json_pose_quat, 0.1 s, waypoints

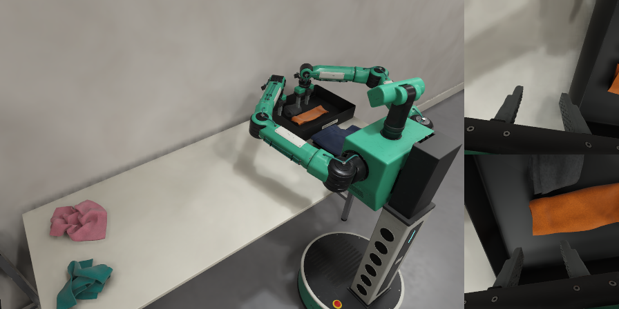R 698 -158 1000, -1 0 -100, -1 -100 0, 55. L 698 49 1002, 0 0 -100, 0 -100 0, 55. Base. Camera -469 1075 2039, 64 -40 -65, -55 -83 -3
{"right": {"position": [0.698, -0.158, 1.000], "rotation": [0.002, -1.000, 0.004, 0.004], "gripper": 0.055}, "left": {"position": [0.698, 0.049, 1.002], "rotation": [0.001, -1.000, -0.002, -0.001], "gripper": 0.055}, "base": [0.000, 0.000, 0.000]}

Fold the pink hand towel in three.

{"right": {"rotation": [0.002, -1.000, 0.004, 0.006]}, "left": {"rotation": [0.002, -1.000, 0.004, -0.002]}, "base": [-0.007, 0.122, -0.001]}
